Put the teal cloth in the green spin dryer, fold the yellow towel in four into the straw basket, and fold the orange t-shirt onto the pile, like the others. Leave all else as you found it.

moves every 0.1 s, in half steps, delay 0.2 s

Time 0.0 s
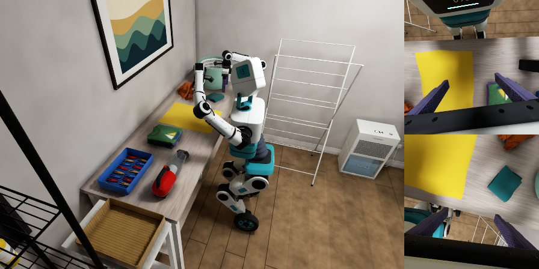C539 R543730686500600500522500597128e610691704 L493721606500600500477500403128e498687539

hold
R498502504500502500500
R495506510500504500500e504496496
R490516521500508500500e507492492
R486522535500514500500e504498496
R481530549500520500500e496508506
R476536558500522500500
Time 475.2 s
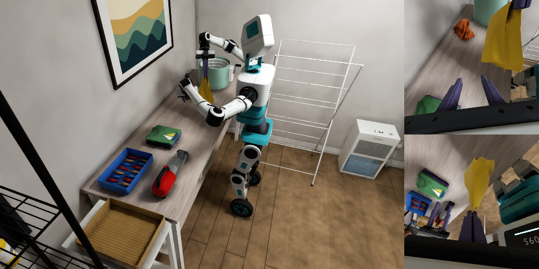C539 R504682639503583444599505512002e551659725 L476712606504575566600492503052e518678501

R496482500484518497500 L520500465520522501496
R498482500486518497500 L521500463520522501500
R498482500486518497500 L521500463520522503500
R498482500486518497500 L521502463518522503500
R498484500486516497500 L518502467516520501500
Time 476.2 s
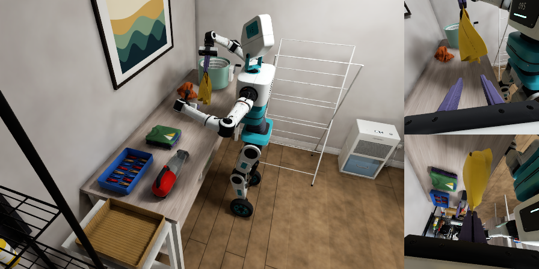C539 R503674638486567427598500482002e559663734 L485712589529550581594500466049e529685494

L500500500
hold
hold
hold
hold
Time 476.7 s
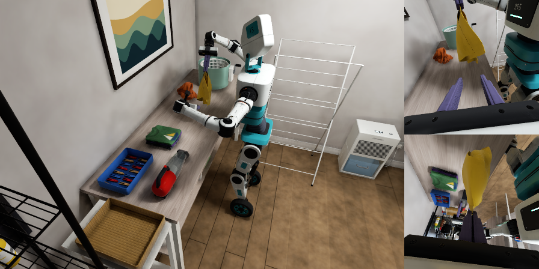C539 R502674638486567427598500481002e559663734 L486712588530550581594500466049e529685494

hold
hold
hold
hold
L502502504502498500500
L501504510506494498504
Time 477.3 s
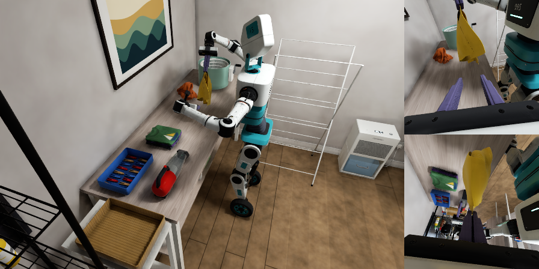C539 R502674638486567427598500481002e559663734 L486712588530550581594500466049e529685494

L503508516510490499500
L503510520510486499500
L503508520512484499500
L503508520512486499500
L503510520512486499500
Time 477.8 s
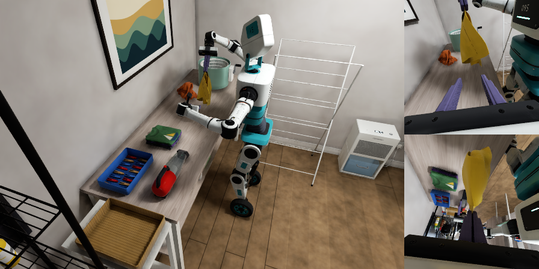C539 R502674638486567427598500481002e559663734 L486714593522543588597502475053e534687491

L503510520512486499500
L503508520512484501500
L503508520512484501500
L503508520512486499500
L503510520512486499500
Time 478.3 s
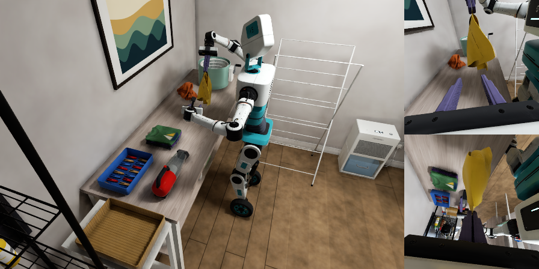C539 R502674638486567427598500481002e559663734 L487717599508531595599504491053e540688489

L503510518512486499500
L503508518512486499500
L503508520512486499500
L503510520512486499505
L503510518512486499500e512512499
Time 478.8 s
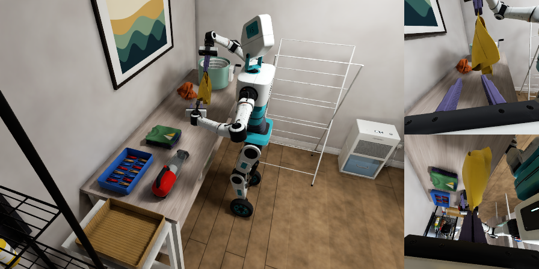C539 R502674638486567427598500481002e559663734 L488719604497521598600503503053e544689488

L503508518512486499500
L503506518512486501500
L503510520510486499500
L500508526510488499497e484500503
L500506534508492501500e465496510
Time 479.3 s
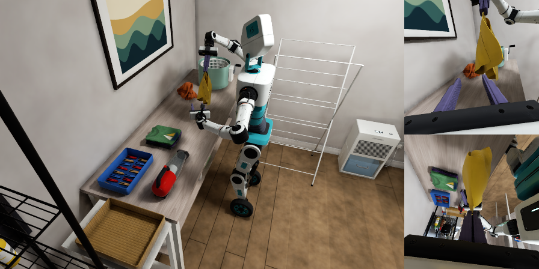C539 R502674638486567427598500481002e559663734 L488722609484510598599501516058e545691488

L497508542504494500500e449488514
L497504550500498500500
L500504552
L505502548
L512500535e467498518
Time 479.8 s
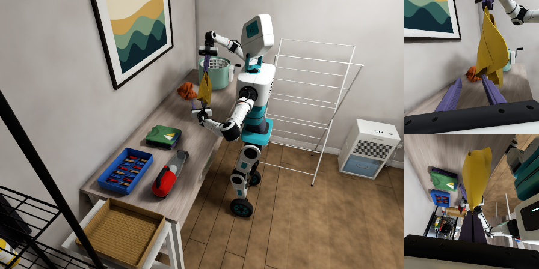C539 R502674638486567427598500481002e559663734 L488723623480507598598500520055e531688493

L517498519e489506507
L512498507e500504502
L504498502e500500502
Le500500502
hold
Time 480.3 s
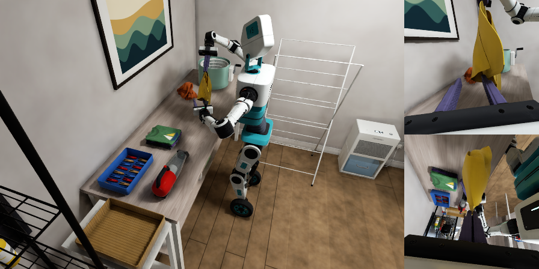C539 R502674638486567427598500481002e559663734 L491723626479507598598500521055e526688495

hold
hold
hold
hold
hold
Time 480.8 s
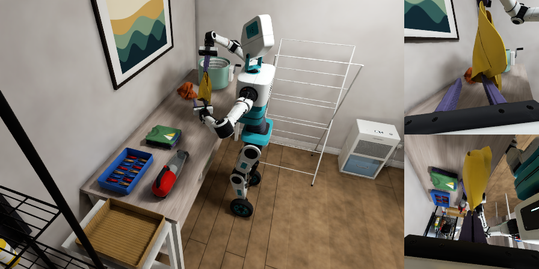C539 R502674638486567427598500481002e559663734 L491723626480507598598500521055e526688495

Re498500500 L498496506e498508502
L495492512e498512504
Re504494500 L493488516e495514508
L493480518e494512506
L493478512
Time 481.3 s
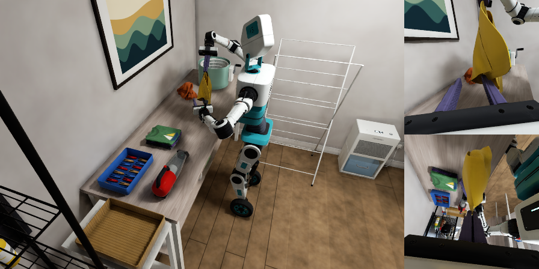C539 R502674638486567427598500481002e560663734 L490721629480507598598500520055e525690496

L493472508
L494470502
L496472498
L496472494
L497474492
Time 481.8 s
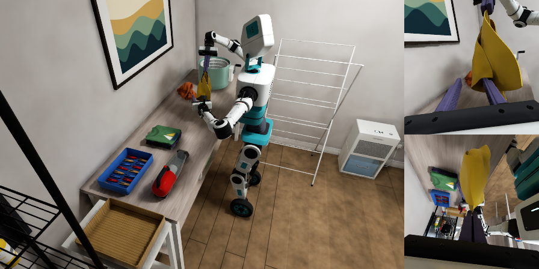C539 R502674638486567427598500481002e560663734 L488714630480507598598500520055e525690496

L496478494
L496482494
L498490496
hold
hold
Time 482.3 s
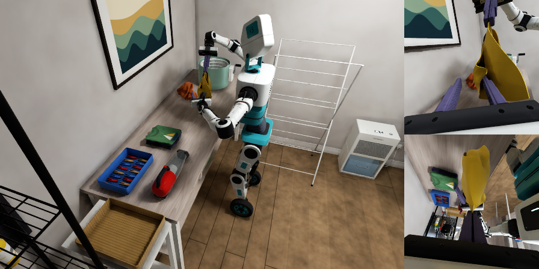C539 R502674638486567427598500481002e560663734 L488709629479507598598500521055e528688494

hold
hold
hold
hold
hold
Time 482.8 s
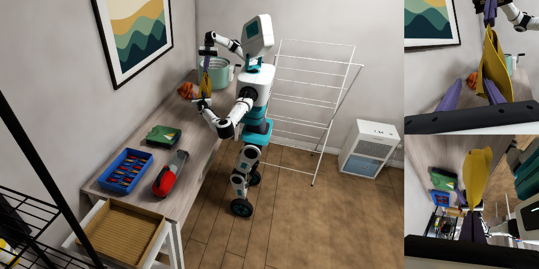C539 R502674638486567427598500481002e560663734 L488709629480507598598500521055e528688494

hold
hold
hold
hold
hold
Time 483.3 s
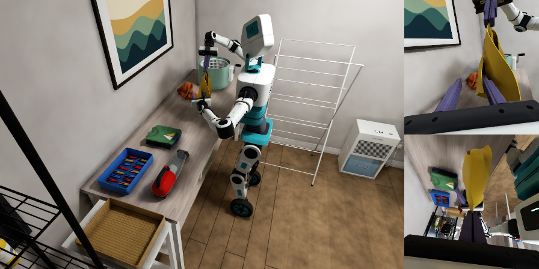C539 R502674638486567427598500481002e560663734 L488709629480507598598500521055e528688494

hold
hold
hold
hold
hold
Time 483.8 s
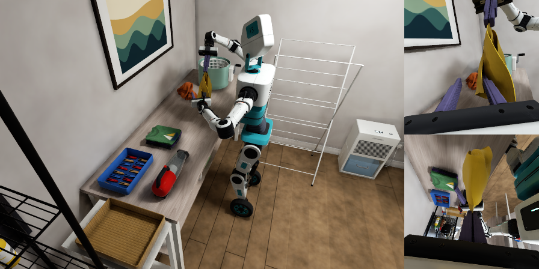C539 R502674638486567427598500481002e560663734 L488709629480507598598500521055e528688494

hold
hold
hold
hold
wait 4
L502500502500500500491
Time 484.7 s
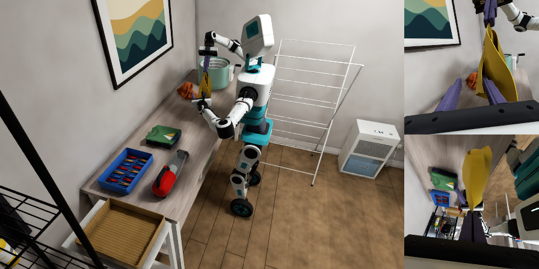C539 R502674638486567427598500481002e560663734 L488709629480507598598500521055e528688494

L504500504500500500478
L508500505
L508500505500500500466
L506500504
L506502506500500500486
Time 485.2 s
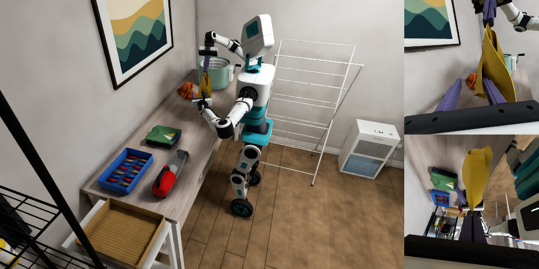C539 R502674638486567427598500481002e560663734 L489709630480507598598500520034e527688494

L506500506
L506500506500500500491
L506500504
L506500504
hold
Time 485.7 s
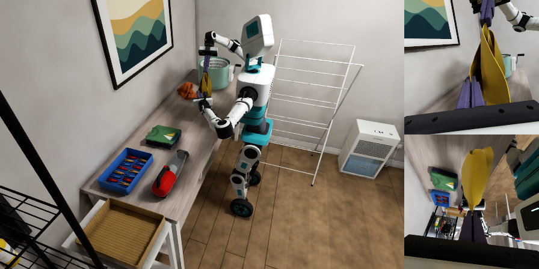C539 R502674638486567427598500481002e560663734 L490709631480507598598500521002e526689495

hold
hold
hold
hold
L496502502498502500500
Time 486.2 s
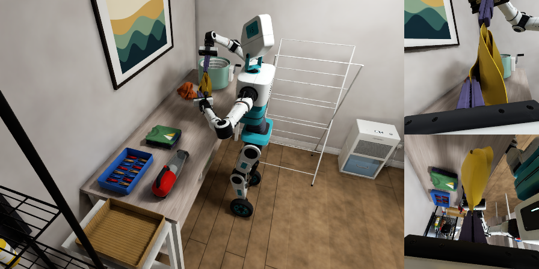C539 R502674638486567427598500481002e560663734 L491709632480507598598500520002e526689495

L490502505496504500500
L483502509492506499500
L479504511490508499500
L475504512490510499500e468466522
L473506514488512497500e466460524
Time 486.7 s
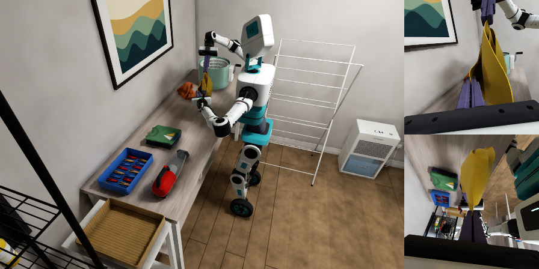C539 R502674638486567427598500481002e560663734 L488710633484512598599501516002e522685498

L469508516484514497500e459450535
L465508516482514499500
L465508516484512499500
L467508516484512499500e465462542
L467508516484514499500e465470544
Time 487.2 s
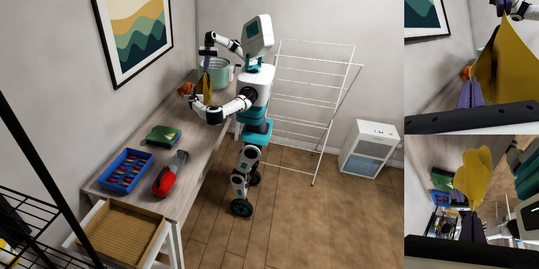C539 R502674638486567427598500481002e560663734 L478712638498526596600500502002e512672507

L469512520484514501500e465476546
L468514524484512501500e464480550
L470520526484512501500e464484552
L470522528484512503500e464488556
L470524530482510503500
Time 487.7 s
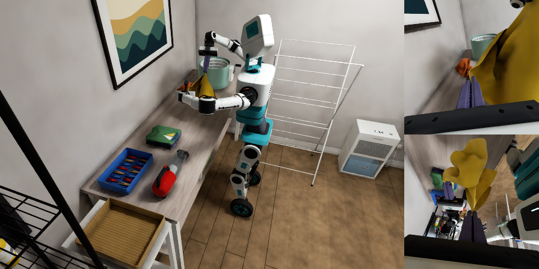C539 R502674638486567427598500481002e560662734 L470716644510541591599500489002e502666520

L470524530482510503500
L470526530484510505500
L468524528484510505500
L470522526484510503500
L474520524484510503500e480508559
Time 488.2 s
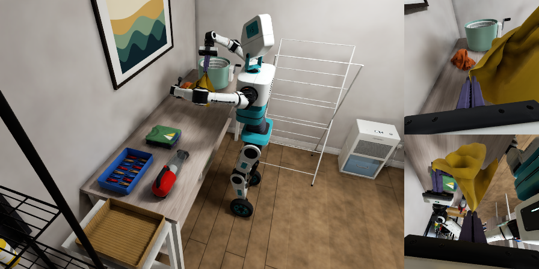C539 R502674638486567427598500481002e560662734 L461722652517556581598501479002e494663538

L481514519490508503500e485512543
L487508511494504502500
L496504504
hold
hold
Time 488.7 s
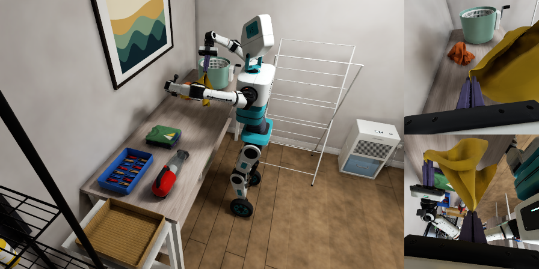C539 R502674638486567427598500481002e560663734 L458725655520562576597500474002e491664548

hold
hold
hold
hold
hold
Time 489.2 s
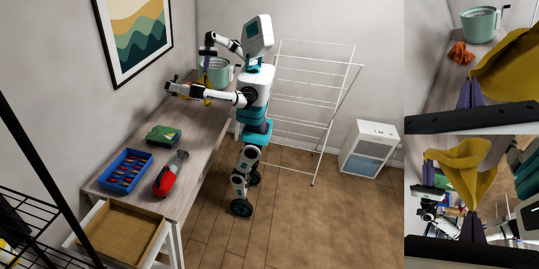C539 R502674638486567427598500481002e560663734 L458725655520562576597500474002e491664548

hold
hold
hold
hold
hold
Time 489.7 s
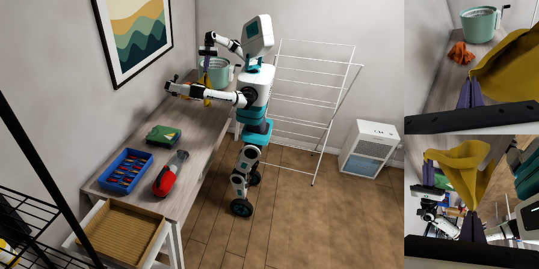C539 R502674638486567427598500481002e560663734 L458725655520562576597500474002e491664548

hold
hold
hold
hold
hold
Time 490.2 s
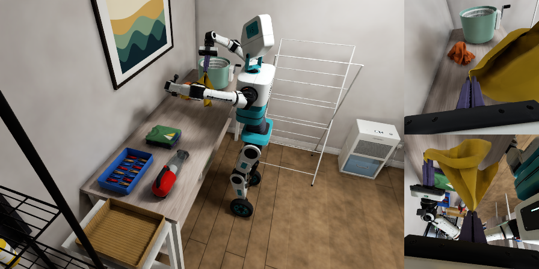C539 R502674638486567427598500481002e560663734 L458725655520562576597500474002e491664548

hold
hold
hold
hold
hold
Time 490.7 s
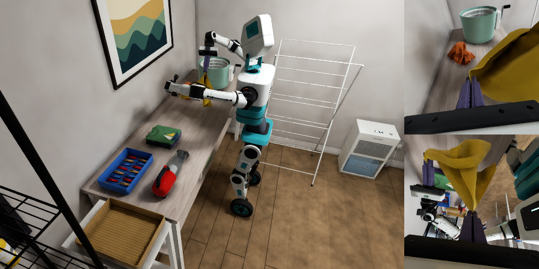C539 R502674638486567427598500481002e560663734 L458725655520562576597500474002e491664548

hold
hold
hold
hold
hold
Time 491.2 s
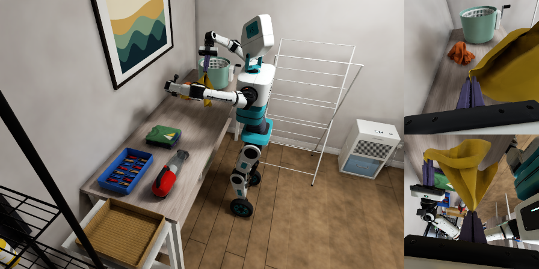C539 R502674638486567427598500481002e560663734 L458725655520562576597500474002e491664548

hold
hold
hold
hold
hold
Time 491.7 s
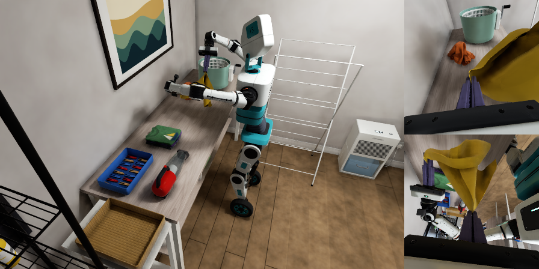C539 R502674638486567427598500481002e560663734 L458725655520562576597500474002e491664548

hold
hold
hold
hold
hold
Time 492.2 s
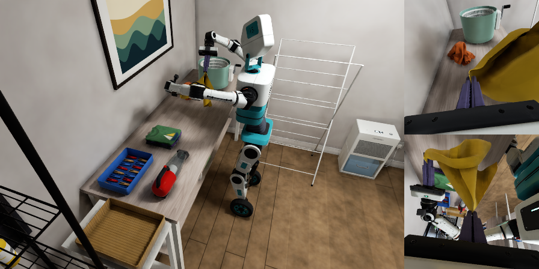C539 R502674638486567427598500481002e560663734 L458725655520562576597500474002e491664548

L502502504496500500500
L503502508492500501500
L507504515488500503500
L511504519484500505500e502480528
L511506519482500505500e502482532
L511506519482500505500e503480536
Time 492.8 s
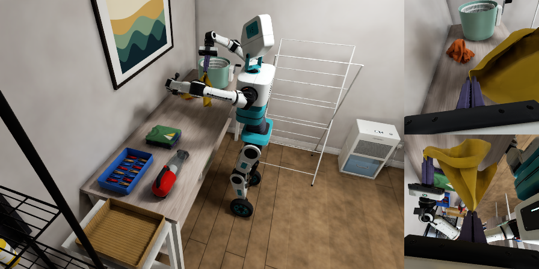C539 R502674638486567427598500481002e560663734 L459726658519568571597500475002e491660553

L511504519482502505500e505480536
L511504519482502505500e503486538
L513504519482500505500
L513506521481500507500
L511504521481500507500e509484543
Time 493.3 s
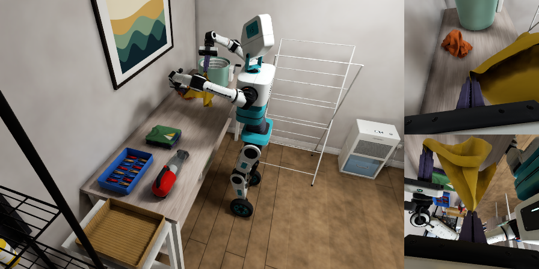C539 R502674638486567427598500481002e560663734 L463728664515581556597500474002e492656563

L511506519482500505500e505496540
L511506519484500505500e509492545
L511504519484500505500e513488549
L513502519482500505500e511494549
L513504519482500505500e509502547
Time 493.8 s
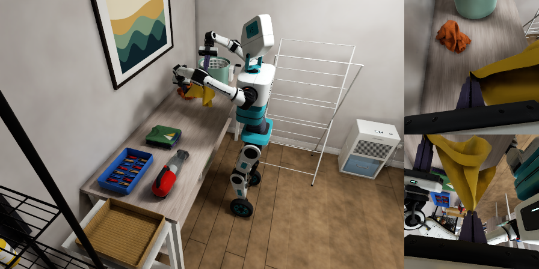C539 R502674638486567427598500481002e560663734 L465729669511590542597500474002e495652576

L511506519482500505500
L511504519482500505500
L511504519482502505500
L511504517484502505500
L509502513488500503500
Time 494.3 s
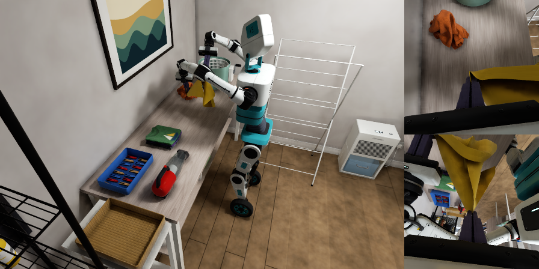C539 R502674638486567427598500481002e560662734 L468730673508596527597499474002e499653590

L505502508492500503500
L502502504496500502500
hold
L500500500
hold
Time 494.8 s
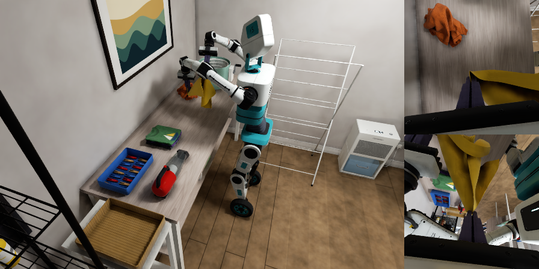C539 R502674638486567427598500481002e560662734 L470730675506598520597500474002e501653596

hold
hold
L507508492504500498500
L515520483510500499500e479494450
L524528476516500497500e475492430
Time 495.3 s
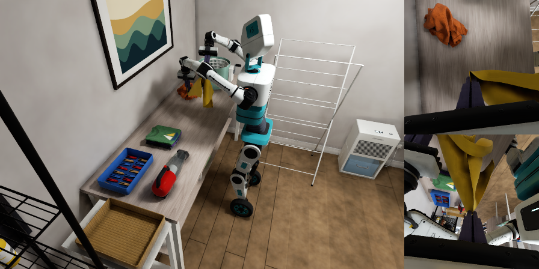C539 R502674639486567427598500481002e560663734 L471732674506597522597500474002e501653595

L528532470521500493500e477492422
L530536468521500493500e479498422
L526534468520500495515
L506516468514502495513
L482494469508502497529
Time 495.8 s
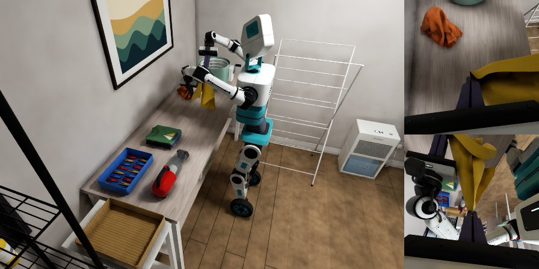C539 R502674638486567427598500481002e560663734 L477740667509592538597501475002e495652575

L468478470504500498500
L462470467504500498522
L463468461510500497500
L467470458514500495506
L469470456514500495500
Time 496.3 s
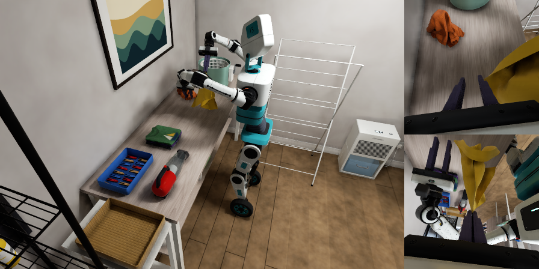C539 R502674639486567427598500481002e560663734 L470734658512589545597500474036e493654562

L471470454514500497505
L471468456516500497500e504514442
L471470454516500495504e504518448
L475472454516500495500e506522446
L483476453518502495500e508524444
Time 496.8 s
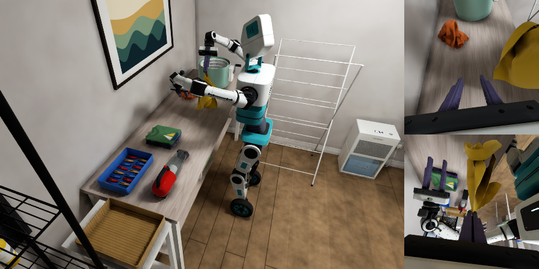C539 R502674638486567427598500481002e560663734 L461726645515580557597500474051e493659545

L502486448518502495500
L518494445519502493500
L524496444519502493500
L524496444519502493504
L526498444519502493500
